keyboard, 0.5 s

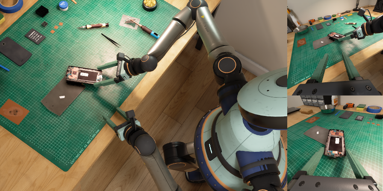R -45 1439 811, -83 56 2, 11 13 99, 74. L 15 1353 607, -47 54 70, 84 4 54, 46. Camera 2222, 8 89 45, 100 -9 0

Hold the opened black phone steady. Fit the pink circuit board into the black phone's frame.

R> a47 w38 e20 x11
